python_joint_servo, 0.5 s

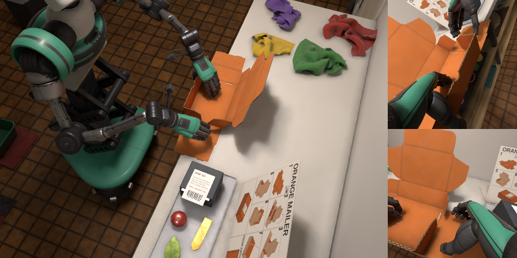R joints 28 25 -18 109 33 -68 38, 565 -114 851, 9 46 -88, 100 -5 8, 75, tips 15 2 125, 21 92 126, 4 92 125, -13 93 122, -27 94 107. L joints 41 34 -39 109 39 -76 10, 518 97 819, 0 7 -100, -82 57 4, 96, tips 16 8 122, 21 -106 124, 4 -106 125, -12 -107 122, -28 -104 102. Torso joints 214. Base. Camera 819 -864 2073, -18 51 -84, 94 34 0
right.servo_j([0.481, 0.438, -0.317, 1.906, 0.569, -1.184, 0.666])
right.gripper.move(0.075)
right.move_thumb(0.015, 0.002, 0.125)
right.move_index(0.021, 0.092, 0.126)
right.move_middle(0.004, 0.092, 0.125)
right.move_ring(-0.013, 0.093, 0.122)
right.move_little(-0.027, 0.094, 0.107)
left.servo_j([0.719, 0.590, -0.688, 1.908, 0.674, -1.331, 0.173])
left.gripper.move(0.096)
left.move_thumb(0.016, 0.008, 0.122)
left.move_index(0.021, -0.106, 0.124)
left.move_middle(0.004, -0.106, 0.125)
left.move_ring(-0.012, -0.107, 0.122)
left.move_little(-0.028, -0.104, 0.102)
torso.move(0.214)
base.move(0.000, 0.000, 0.000)

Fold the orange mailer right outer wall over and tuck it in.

right.servo_j([0.335, 0.442, -0.289, 2.074, 0.247, -1.134, 0.834])
right.gripper.move(0.096)
right.move_thumb(0.016, -0.012, 0.123)
right.move_index(0.021, 0.106, 0.124)
right.move_middle(0.004, 0.107, 0.125)
right.move_ring(-0.013, 0.106, 0.122)
right.move_little(-0.027, 0.102, 0.103)
left.servo_j([0.733, 0.570, -0.710, 1.853, 0.691, -1.361, 0.159])
left.gripper.move(0.084)
left.move_thumb(0.015, 0.008, 0.122)
left.move_middle(0.006, -0.093, 0.129)
left.move_little(-0.028, -0.104, 0.103)
